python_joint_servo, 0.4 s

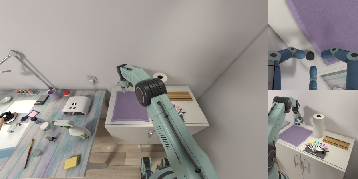R joints -29 59 48 -7 57 -92, 610 340 49, 14 4 -99, -56 83 -5, 40, tips 0 -28 133, 24 14 132, -24 14 133. Torso joints 253. Base. Camera 51 215 697, 65 4 -76, 6 -100 0
arm.servo_j([-0.504, 1.029, 0.838, -0.127, 0.993, -1.613])
arm.gripper.move(0.040)
arm.move_thumb(0.000, -0.028, 0.133)
arm.move_index(0.024, 0.014, 0.132)
arm.move_middle(-0.024, 0.014, 0.133)
torso.move(0.253)
base.move(0.000, 0.000, 0.000)

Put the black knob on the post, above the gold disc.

arm.servo_j([-0.510, 1.082, 0.753, -0.125, 1.015, -1.609])
arm.move_middle(-0.025, 0.013, 0.133)
